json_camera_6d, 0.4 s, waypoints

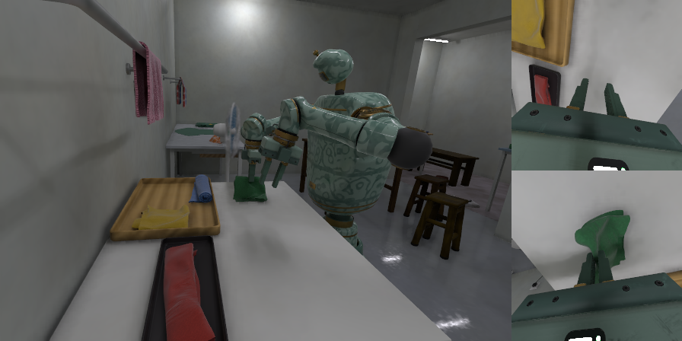R -18 30 1078, -8 97 25, 17 26 -95, 8. L 38 32 787, -32 91 25, 92 25 30, 31. Base. Camera 386, 6 -96 -26
{"right": {"position": [-0.018, 0.030, 1.078], "rotation": [0.982, 0.033, 0.184, 0.170, 0.260, -0.951], "gripper": 0.008}, "left": {"position": [0.038, 0.032, 0.787], "rotation": [-0.208, -0.329, 0.921, 0.923, 0.247, 0.296], "gripper": 0.031}, "base": [0.000, 0.000, 0.000]}

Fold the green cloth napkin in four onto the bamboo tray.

{"right": {"position": [-0.041, -0.009, 1.068], "rotation": [0.989, 0.146, 0.011, -0.024, 0.233, -0.972], "gripper": 0.008}, "left": {"position": [0.038, 0.032, 0.787], "rotation": [-0.208, -0.329, 0.921, 0.923, 0.247, 0.296], "gripper": 0.031}, "base": [0.000, 0.000, 0.000]}
